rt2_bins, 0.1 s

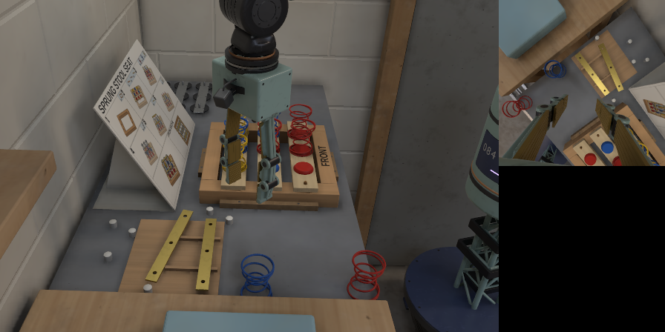R 907 178 1025, 0 0 -100, 46 -89 0, 75. Base. Camera 1137 931 1575, -24 -80 -55, -96 28 2

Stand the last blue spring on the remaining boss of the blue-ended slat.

0 130 146 127 128 128 128 147 128 128 128
